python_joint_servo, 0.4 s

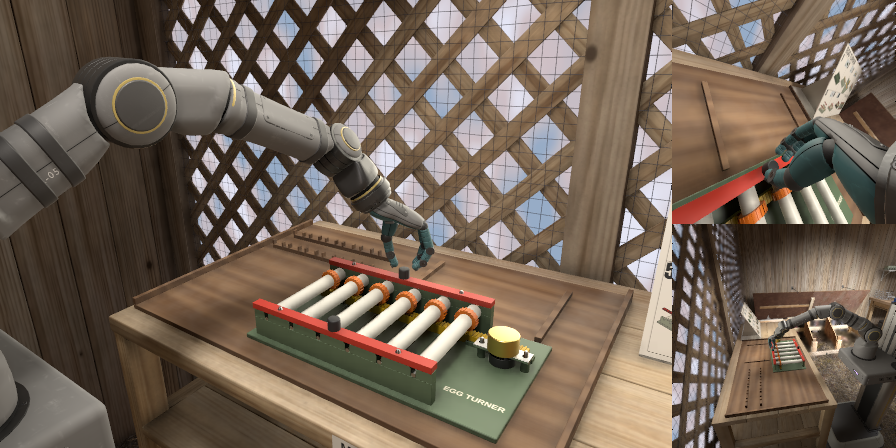R joints 12 53 2 62 139 -44 -106, 646 -178 961, 4 3 -100, 51 -86 0, 22, tips 13 22 105, 17 57 105, 3 56 106. Torso joints 597. Base. Camera -17 -562 1300, 74 58 -34, 61 -79 -4
arm.servo_j([0.213, 0.921, 0.043, 1.087, 2.435, -0.774, -1.855])
arm.gripper.move(0.022)
arm.move_thumb(0.013, 0.022, 0.105)
arm.move_index(0.017, 0.057, 0.105)
arm.move_middle(0.003, 0.056, 0.106)
torso.move(0.597)
base.move(0.000, 0.000, 0.000)

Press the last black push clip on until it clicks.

arm.servo_j([0.208, 0.937, 0.038, 1.095, 2.422, -0.758, -1.832])
arm.gripper.move(0.017)
arm.move_thumb(0.013, 0.025, 0.105)
arm.move_index(0.017, 0.056, 0.105)
arm.move_middle(0.003, 0.054, 0.106)
